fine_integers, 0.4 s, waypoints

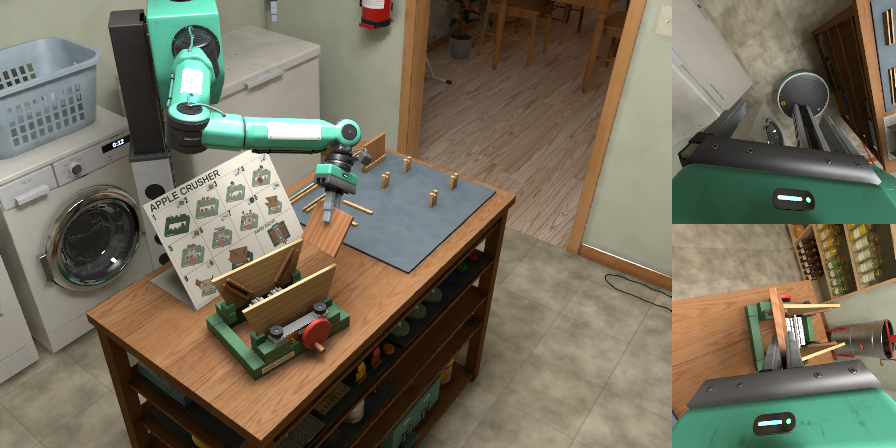R 332 -775 257, -31 -63 -71, -70 -36 62, 7. L 352 278 429, -1 0 -100, 0 -100 0, 110. Base. Camera 69 -2018 1138, 18 80 -58, 98 -22 0
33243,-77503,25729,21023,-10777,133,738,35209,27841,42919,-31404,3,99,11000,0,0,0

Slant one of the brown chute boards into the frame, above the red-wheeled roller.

32945,-77655,25174,21088,-10733,132,0,35203,27853,42920,-31404,-6,8,11000,-2,0,-3
